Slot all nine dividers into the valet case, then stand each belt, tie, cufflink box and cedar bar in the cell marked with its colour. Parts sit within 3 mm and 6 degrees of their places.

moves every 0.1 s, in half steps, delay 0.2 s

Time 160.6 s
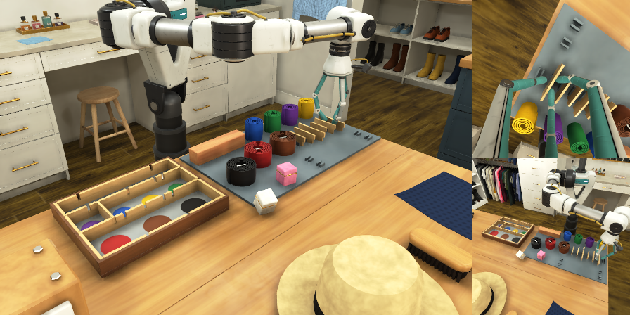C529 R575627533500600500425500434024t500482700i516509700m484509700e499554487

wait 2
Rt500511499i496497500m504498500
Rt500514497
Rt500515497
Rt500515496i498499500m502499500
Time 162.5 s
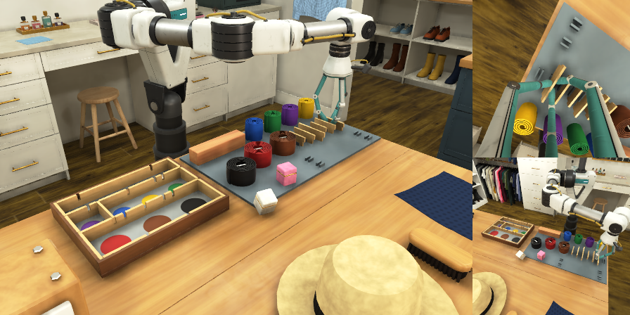C529 R575628533500600500425500434009t500497698i512508699m488508700e499553487

R437440441499500502500
R419462423
R406482412499500504500
R404490408e411490416
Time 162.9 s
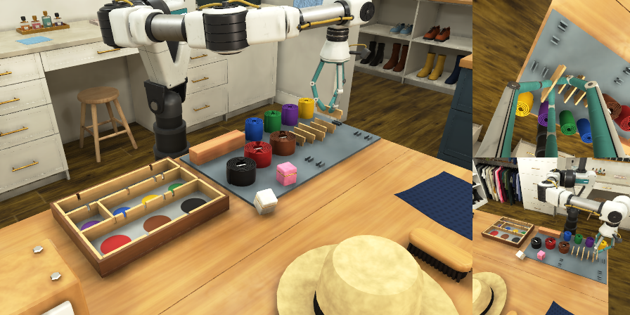C529 R569615528500600499425500434009t500497698i512508699m488508700e494547480

R404494408496500505500e412494425
R406496410e409498431
R405500411496500505500e406504435
R404498408498500506500
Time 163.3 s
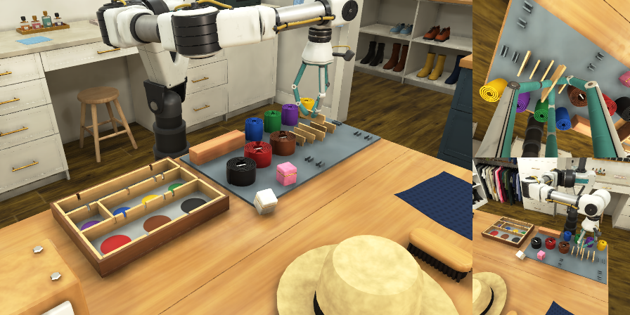C529 R553613510499600499425498434009t500497698i512508699m488508700e478545465

R403496410
R403496410499500504500
R406498410497500503500
R406498410496500505500
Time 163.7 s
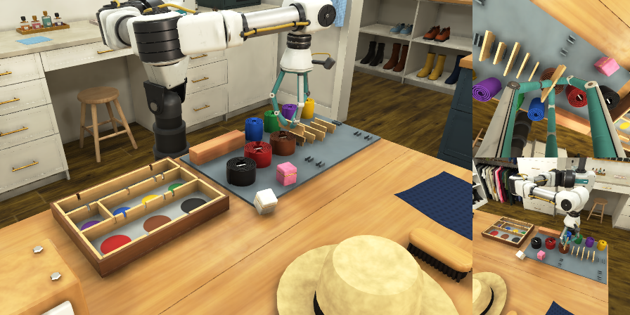C529 R536613493497600497425496434009t500497698i512508699m488508700e460546453

R406498410
R404498408496500505500e385506476
R404498408e387506482
R403498410496500505500e390502489
